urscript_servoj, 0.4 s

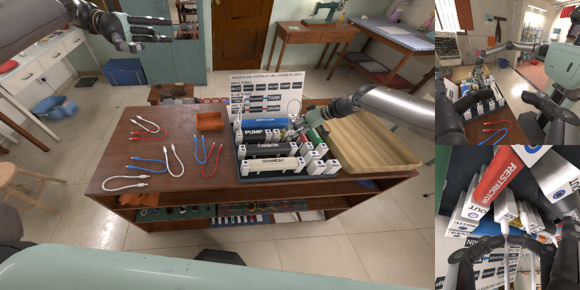R joints 91 43 -114 58 -38 36 -23, 733 -300 929, 30 53 -79, -82 57 7, 2, tips 0 -13 129, 23 94 136, 0 7 131, -23 97 134. L joints 113 45 -113 56 -33 103 149, 601 234 1312, -32 -93 -17, -95 32 1, 43, tips 0 31 129, 23 -102 129, 0 -29 131, -23 -102 129. Torso joints 753. Base. Head 6 50. Camera 133 7 1475, 63 6 -77, 10 -100 0
servoj([1.5928, 0.7503, -1.9821, 1.0092, -0.6550, 0.6264, -0.3928]) # right
rq_move(251) # right
set_thumb([0.000, -0.013, 0.129]) # right
set_index([0.023, 0.094, 0.136]) # right
set_middle([0.000, 0.007, 0.131]) # right
set_ring([-0.023, 0.097, 0.134]) # right
servoj([1.9777, 0.7856, -1.9708, 0.9804, -0.5815, 1.7982, 2.5962]) # left
rq_move(168) # left
set_thumb([0.000, 0.031, 0.129]) # left
set_index([0.023, -0.102, 0.129]) # left
set_middle([0.000, -0.029, 0.131]) # left
set_ring([-0.023, -0.102, 0.129]) # left
set_torso([0.753])
set_base([0.000, 0.000, 0.0000])
set_head([0.0975, 0.8811])

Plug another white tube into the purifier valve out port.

servoj([1.5934, 0.7503, -1.9808, 1.0099, -0.6537, 0.6280, -0.3932]) # right
rq_move(255) # right
set_thumb([0.000, -0.008, 0.127]) # right
set_index([0.023, 0.094, 0.137]) # right
set_middle([0.000, -0.001, 0.127]) # right
servoj([1.9782, 0.7876, -1.9709, 0.9835, -0.5818, 1.7971, 2.5952]) # left
set_thumb([0.000, 0.032, 0.129]) # left
set_index([0.023, -0.102, 0.130]) # left
set_middle([0.000, -0.030, 0.131]) # left
set_ring([-0.023, -0.103, 0.129]) # left
set_base([0.000, 0.000, 0.0001])
